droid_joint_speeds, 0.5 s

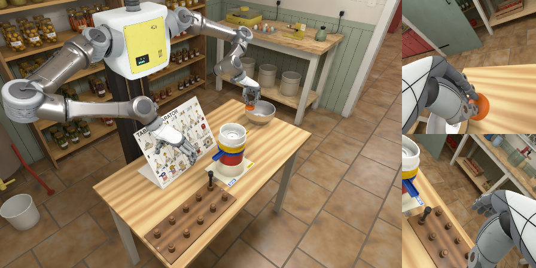R joints 53 76 -77 133 34 -50 64, 547 -233 282, 0 0 -100, 91 42 0, 104, tips 8 -21 127, 25 124 128, 7 125 128, -11 126 124. L joints 33 66 -62 136 23 -101 114, 506 321 243, 0 0 -100, -75 -66 0, 4, tips 17 -40 134, 26 -60 136, 6 -60 135, -11 -46 60. Torso joints 873. Base. Camera 1123 -688 971, -54 56 -63, 72 69 -1

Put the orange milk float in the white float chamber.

[0.00, 0.00, 0.00, 0.00, 0.00, 0.00, 0.00, 0.00, 0.000, 0.000, 0.000, 0.000, 0.000, 0.000, 0.000, 0.000, 0.000, 0.000, 0.000, 0.000, 0.40, -0.45, -0.10, -0.06, 0.12, -0.27, -0.17, 1.00, -0.002, 0.002, 0.002, 0.000, 0.000, 0.000, 0.000, 0.000, 0.000, 0.000, 0.000, 0.000, -0.001, 0.000, 0.000, 0.000]
